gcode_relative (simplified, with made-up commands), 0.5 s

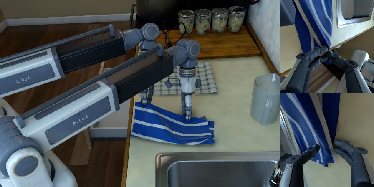R 626 -261 944, -25 -24 -94, 67 66 -35, 36, tips 0 -27 145, 12 26 147, -12 26 146. L 510 -158 1019, -49 -37 -79, -68 -41 61, 0, tips 0 5 143, 12 -7 146, -12 -6 145. Camera -27 -782 1693, 50 61 -61, 73 -67 -7

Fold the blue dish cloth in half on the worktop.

T1 G91 G1 X-3.8 Y-4.5 Z-2.0 A0.0 B0.0 C0.0 S24.2
T1 M100 (thumb) 0.0 1.3 0.6
T1 M100 (index) 0.0 -3.2 1.4
T1 M100 (middle) 0.0 -3.0 1.3
